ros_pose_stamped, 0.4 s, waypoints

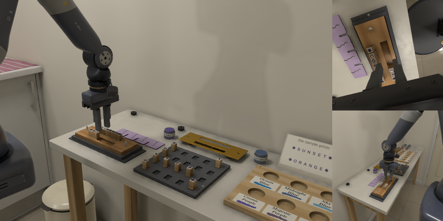R 426 11 79, 1 0 -100, -99 -13 -1, 26. Camera -95 -801 493, 66 66 -36, 71 -70 1
pose: {position: {x: 0.4260, y: 0.0112, z: 0.0792}, orientation: {x: -0.753, y: 0.658, z: -0.003, w: 0.001}}
gripper: {position: 0.0255}

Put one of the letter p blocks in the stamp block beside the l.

pose: {position: {x: 0.4631, y: -0.1392, z: 0.0826}, orientation: {x: -0.753, y: 0.658, z: -0.002, w: 0.001}}
